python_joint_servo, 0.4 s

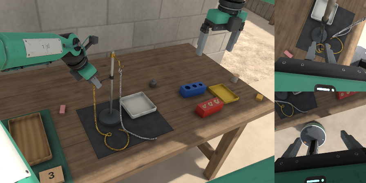R joints 131 48 -108 102 118 -97 51, 536 -258 440, 0 0 -100, 0 -100 0, 110. L joints 113 24 -128 79 -43 43 -40, 724 80 237, 16 -47 -87, -95 -32 0, 24. Torso joints 678. Camera 68 241 742, 69 -36 -62, -39 -92 10
right.servo_j([2.282, 0.833, -1.892, 1.778, 2.068, -1.694, 0.899])
right.gripper.move(0.110)
left.servo_j([1.964, 0.427, -2.225, 1.382, -0.748, 0.759, -0.707])
left.gripper.move(0.024)
torso.move(0.678)

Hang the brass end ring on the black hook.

left.servo_j([1.960, 0.429, -2.227, 1.385, -0.751, 0.754, -0.707])
left.gripper.move(0.019)
